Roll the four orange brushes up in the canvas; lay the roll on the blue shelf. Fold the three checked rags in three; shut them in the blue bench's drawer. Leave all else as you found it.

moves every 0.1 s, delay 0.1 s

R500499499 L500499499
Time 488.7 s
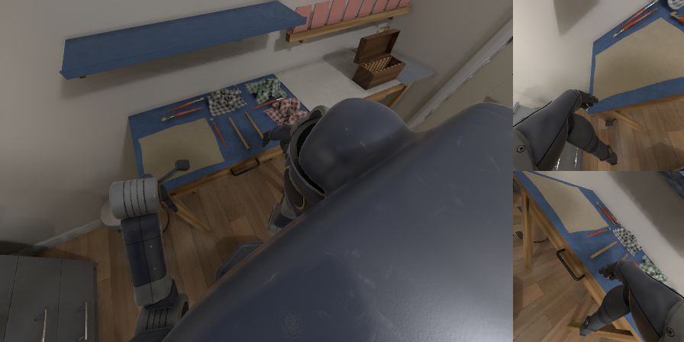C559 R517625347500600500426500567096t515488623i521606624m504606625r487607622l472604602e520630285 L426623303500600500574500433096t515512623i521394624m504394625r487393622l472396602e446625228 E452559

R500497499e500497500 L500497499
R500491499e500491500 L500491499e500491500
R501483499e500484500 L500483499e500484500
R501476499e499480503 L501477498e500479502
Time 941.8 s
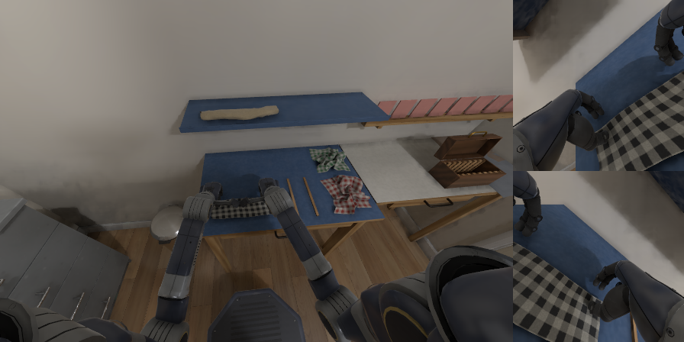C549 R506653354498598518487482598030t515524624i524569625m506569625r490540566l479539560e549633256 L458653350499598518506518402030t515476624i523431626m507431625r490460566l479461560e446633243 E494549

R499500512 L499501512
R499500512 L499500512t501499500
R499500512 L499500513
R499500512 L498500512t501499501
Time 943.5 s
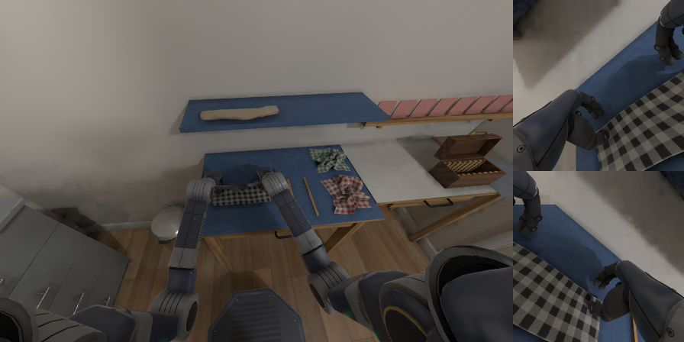C549 R505653369498598518487482598030t515524624i524569625m506569625r490540566l479539560e546630268 L457653364499598518506518402030t515476625i523431626m507431625r490460566l479461560e449631255 E494549

R499500516 L498501516
R498500516 L498501516
R498500517 L498501516t499499500
R498500517 L498501516501500500500
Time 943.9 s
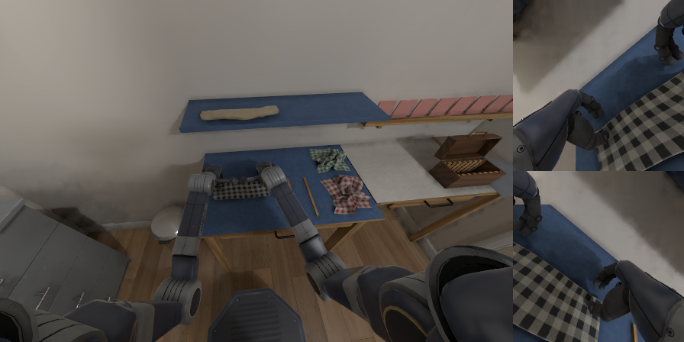C549 R504653377498598518487482597030t515524624i524569625m506569625r490540566l479539560e544628275 L456653372499598519506519402030t515476624i523431626m507431625r490460566l479461560e450629262 E494549

R499500516501500500500 L498501517
R498500516 L498501517
R498500516 L498501516
R498500516501500501500 L498501516501500500500t501500500
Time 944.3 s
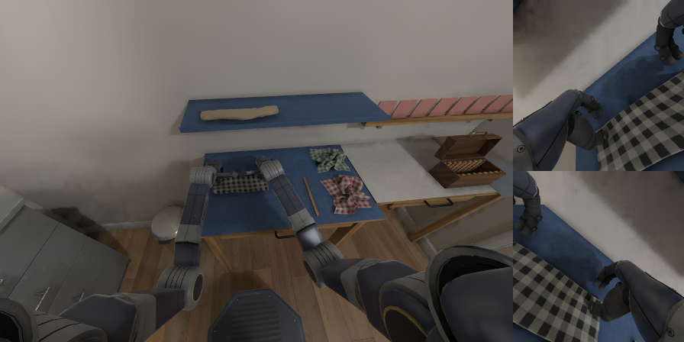C549 R503653384498598519487481597030t515524624i524569625m506569625r490540566l479539560e543626280 L455653379499598519506519402029t514475624i523431626m507431625r490460566l479461560e451627267 E494549

R498500516 L498501516
R499500516501500500500 L499501516
R499500517 L499501516501500500500
R498500517501500500500 L498501517
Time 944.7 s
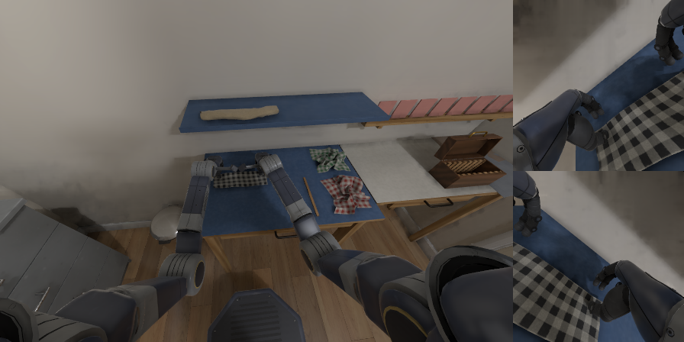C549 R502653392497598519487481597030t515524624i524569625m506569625r490540566l479539560e542622287 L455653388499598520506520402029t515475624i523431626m507431625r490460566l479461560e451623275 E494549

R498500516 L498501517501500501500
R498500516501500500500 L498501516t500501500
R498500516 L499501516501500500500
R499501516 L499501516
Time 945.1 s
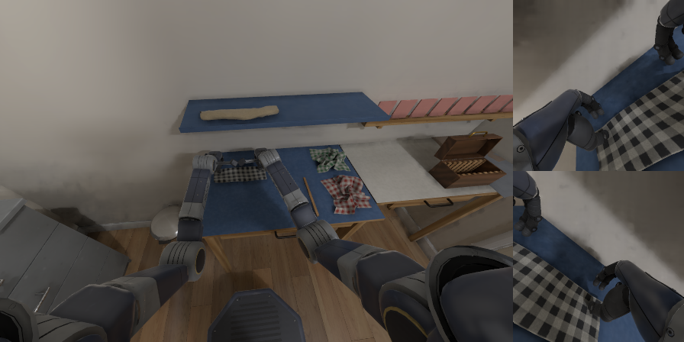C549 R501653400498598520487480597030t515524624i524569625m506569625r490540566l479539560e540617294 L454653395499598520505520402030t515476624i523431626m507431625r490460566l479461560e451619282 E494549

R499501516501500500500 L498501516
R499500515 L498501515
R499500514 L498501513501500500500
R499500511 L499501511
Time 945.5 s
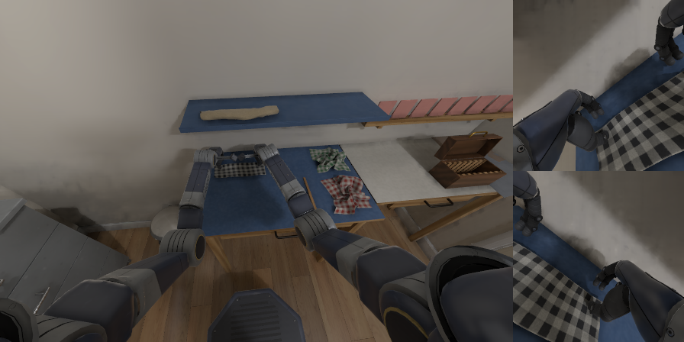C549 R501653407498598520487480597030t515524624i524569625m506569625r490540566l479539560e538612299 L453653402499598521506521402030t515476624i523431626m507431625r490460566l479461560e451614288 E494549

R499500508501500500500 L499501508
R500500505 L500501505
R500500503 L500501503t501500500
hold
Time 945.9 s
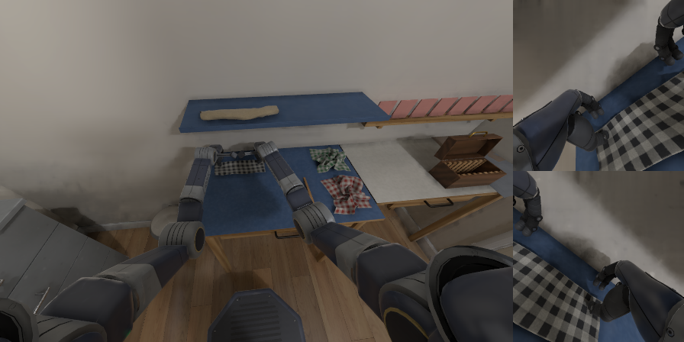C549 R501653410498598521487479597030t515524624i524569625m506569625r490540566l479539560e537609302 L453653405499598521505521402030t515476624i523431626m507431625r490460566l479461560e451611291 E494549

L500501499501500500500
hold
hold
R500497499t500490499i500509500m500509500 L500497499t500509501i500491500m500491500
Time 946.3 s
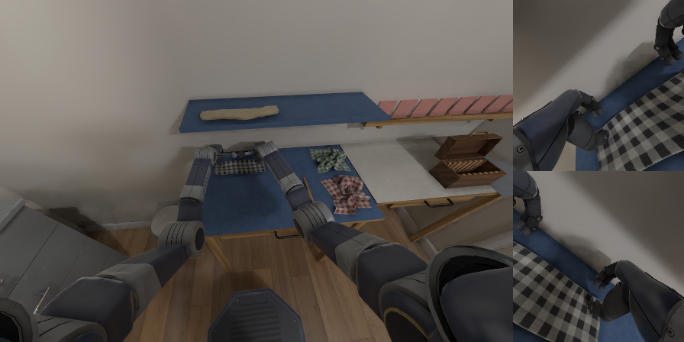C549 R501653410498598521487479597030t515524624i524569625m506569625r490540566l479539560e537609302 L453653405499598521505521402030t515476624i523431626m507431625r490460566l479461560e451611291 E494549

R500492499t500479499i500517500m500517500 L500493499t500520500i500483500m500483500
R500487498t500474499i500520500m500521500 L501488498t500528499i500479500m500480500
R501483496t500485500i500514500 L501483495t500516499
R502481490t500496500 L501480489t500505500
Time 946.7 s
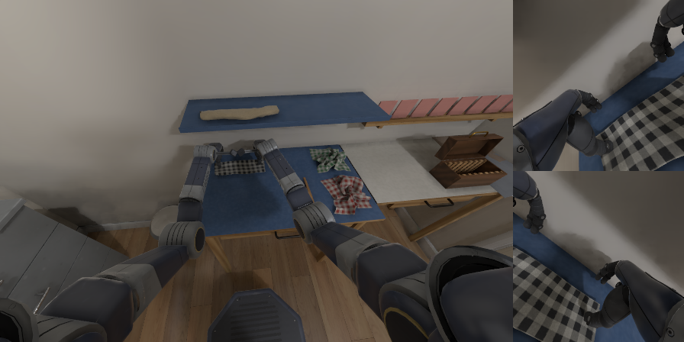C549 R501648409498598521487479597075t515500624i524590625m506590625r490540566l479539560e538610301 L453649404499598522506522403075t515501624i523410626m507410625r490460566l479461560e451612289 E494549

R502479483 L502479483
R503480475 L503481475t500498500e506512485
R503484469 L504484469
R504488465500499500500 L504488465
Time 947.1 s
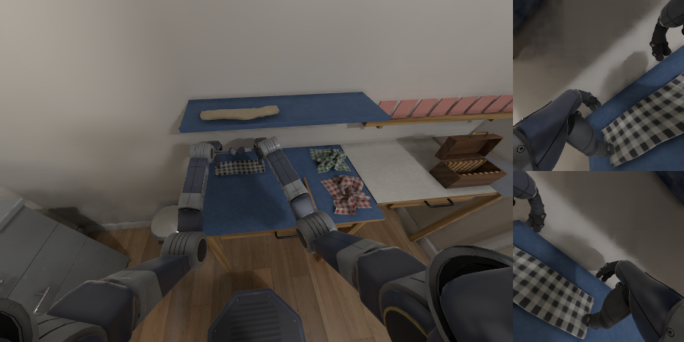C549 R502640399497598521487478597075t515502624i524592625m506592625r490540566l479539560e540616294 L454641394499598522506522403075t515498624i523408626m507409625r490460566l479461560e453618282 E494549

R504492464500498500500 L504492464499502501500
R503496463499497499500 L506496464499503501500
R503498463499497499500 L507498463499503500500
R503499463499497499500 L507499463499503500500
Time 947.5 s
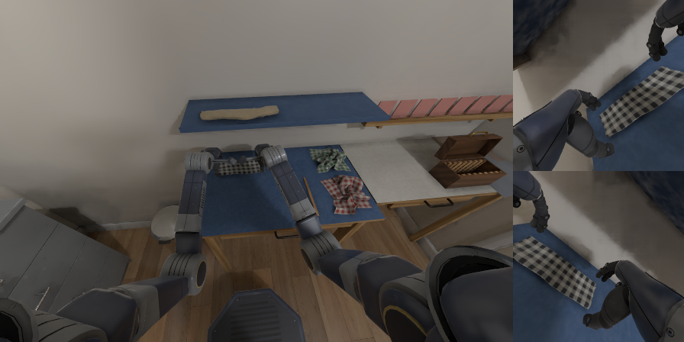C549 R503638385497598521484479596075t515502624i524592625m506592625r490540566l479539560e542622286 L456638381499598522503522402075t515498624i523408626m507409625r490460566l479461560e453623274 E494549

R504500462499496499500 L506500463499504501500
R504500462499496499500 L507500463499504501500
R503499463499497499500 L507499463499504500500
R503499463499497499500 L507499463499503500500
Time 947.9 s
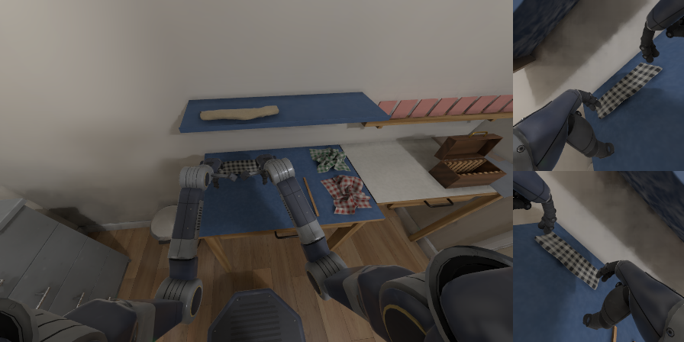C549 R505638369497598520479479596075t515502624i524592625m506592625r490540566l479539560e545628274 L459638364499598521497521402075t515498624i523408626m507409625r490460566l479461560e451629261 E494549

R503500463499496500500 L507500463499503501500
R504499463499496500500 L506500463499504501500
R504499462499496499500 L506499463499504500500
R504499463499497499500 L507499463498504500500
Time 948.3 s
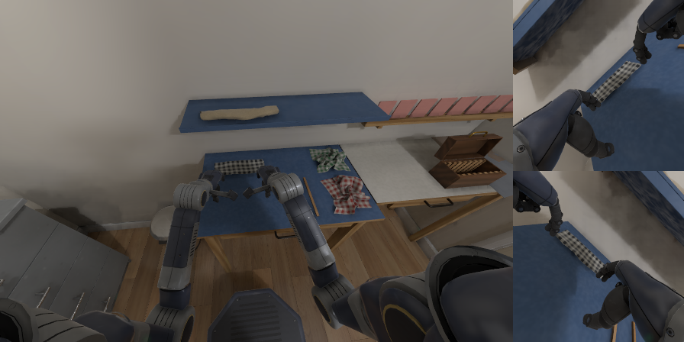C549 R506637350497598519473480594075t515502624i524592625m506592625r490540566l479539560e549632257 L462638346499598520491520402075t515498624i523408626m507409625r490460566l479461560e447633244 E494549

R503499463499497499500 L507499463498503500500
R503500463499496499500 L506499464499503500500
R504500463499496499500 L506500464499503501500
R504499466499497499500 L506500466499503501500
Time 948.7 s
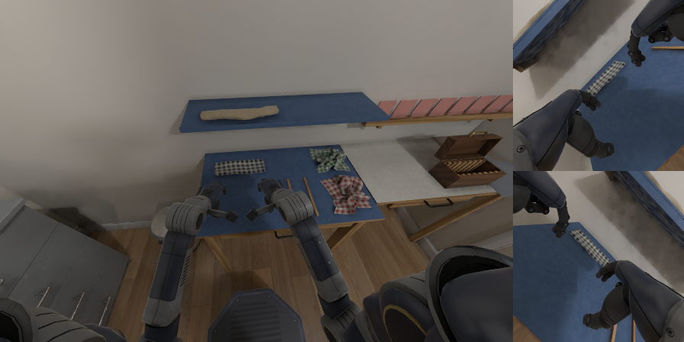C549 R508637334497598518467482593075t515502624i524592625m506592625r490540566l479539560e552633243 L465637330500598519486519403075t515498624i523408626m507409625r490460566l479461560e443632231 E494549

R503499469499497500500 L506499469499503500500
R502499474 L504499475499503500500
R501499480500498500500 L503500480
R501500487 L503500487500501500500
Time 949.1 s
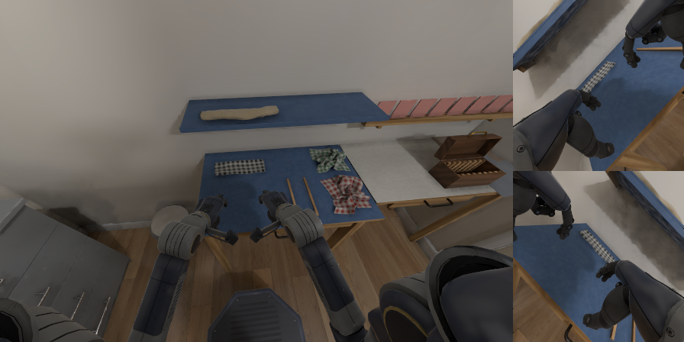C549 R509637324496598518465482592075t515502624i524592625m506592625r490540566l479539560e554631234 L466637320500598518483518403075t515498624i523408626m507409625r490460566l479461560e439631223 E494549

R501500492 L502499492500501500500
R501500496 L501499496
hold
hold
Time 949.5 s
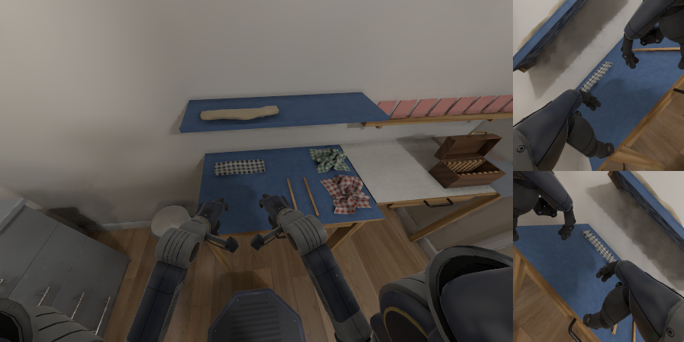C549 R509637321496598518464482591075t515502624i524592625m506592625r490540566l479539560e555630230 L467637317500598518482518403075t515498624i523408626m507409625r490460566l479461560e438630219 E494549

hold
B500498500
B500492500
B500483500
R502500499500500500500 B500473500
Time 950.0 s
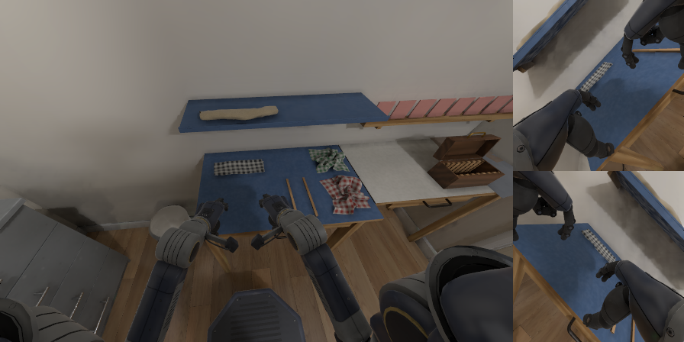C549 R510637321497598518464482591075t515502624i524592625m506592625r490540566l479539560e557630230 L468637317501598518482518403075t515498624i523408626m507409625r490460566l479461560e439630219 E494549

B500465500
B500458500
B500451500
R501499499 B500445501
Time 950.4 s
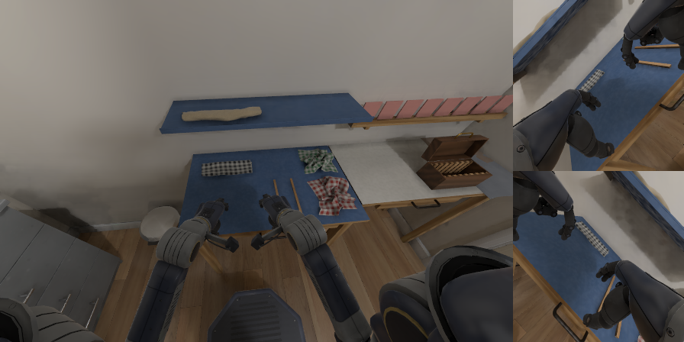C549 R510637321497598518464482592075t515502624i524592625m506592625r490540566l479539560e553630230 L467637317500598518482518403075t515498624i523408626m507409625r490460566l479461560e435630219 E494549

B500440501
B500437500
B500434500
B501433500
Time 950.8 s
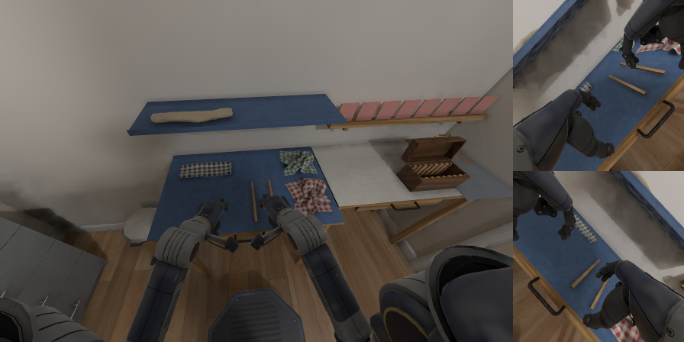C549 R509637321497598518464482591075t515502624i524592625m506592625r490540566l479539560e552630230 L467637317500598518482518403075t515498624i523408626m507409625r490460566l479461560e434630219 E494549

B501433500
B500434500
B500436501
B500440501
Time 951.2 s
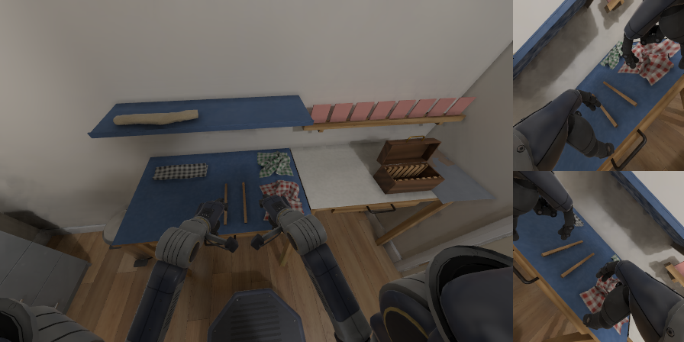C549 R509637321496598518464482591075t515502624i524592625m506592625r490540566l479539560e555630230 L467637317500598518482518403075t515498624i523408626m507409625r490460566l479461560e437630219 E494549

B500445500
B500451500
B500458500
B500466500
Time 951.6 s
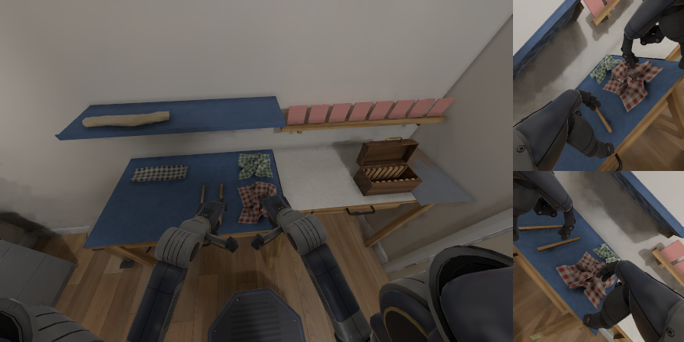C549 R509637321496598518464482591075t515502624i524592625m506592625r490540566l479539560e554630230 L467637317500598518482518403075t515498624i523408626m507409625r490460566l479461560e437630219 E494549

B500474500
B500482500
B500491500
hold
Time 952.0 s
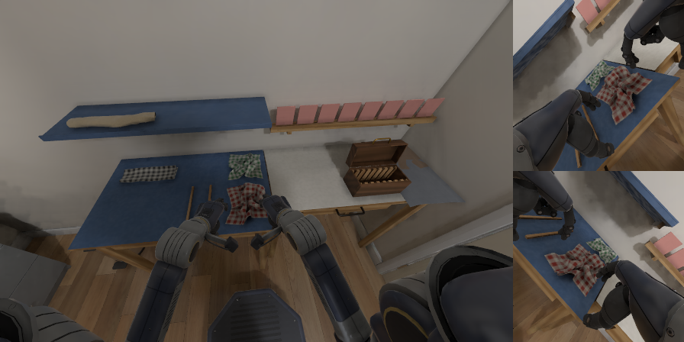C549 R509637321496598518464482591075t515502624i524592625m506592625r490540566l479539560e554630230 L466637317500598518482518403075t515498624i523408626m507409625r490460566l479461560e437630219 E494549

hold
R499502500500499500500t500497500i500503500m500504500 L500503499500501500500t500505500i500495499m499495500
R501506501501498500500t500495500i500505500m500505500 L504506499501502500500
R501511502501497499500 L507510499501503501500i500496500m500496500
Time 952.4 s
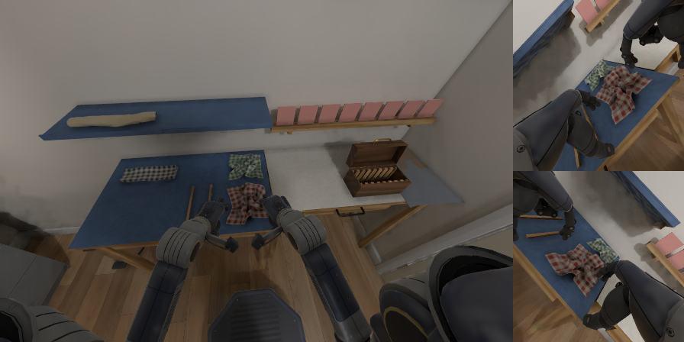C549 R509638321496598518462482591081t515499624i524595625m506595625r490540566l479539560e555630229 L468639317500598518480518404083t515502624i523404625m506405625r490460566l479461560e438630218 E494549

R500515502501496499500 L508514499501504501500
R500517502502495499500 L507516499501505501500
R500517502502495499500 L506517498501505501500
R500517502 L505517498501503501500
